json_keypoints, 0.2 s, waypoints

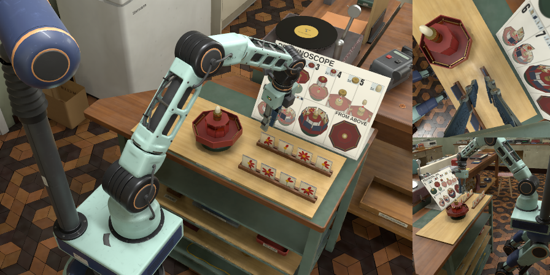R 578 -124 945, 5 17 -98, 96 -27 0, 22. Base. Camera -506 -549 1996, 61 38 -70, 53 -85 0
{"arm": {"points": [571.7, -143.9, 1063.3, 557.6, -118.3, 945.0, 597.6, -129.6, 945.1]}, "base": [0.0, 0.0, 0.000]}

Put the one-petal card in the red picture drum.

{"arm": {"points": [585.7, -167.4, 1041.6, 566.8, -154.7, 921.9, 608.0, -160.4, 922.0]}, "base": [-0.1, 0.1, 0.000]}
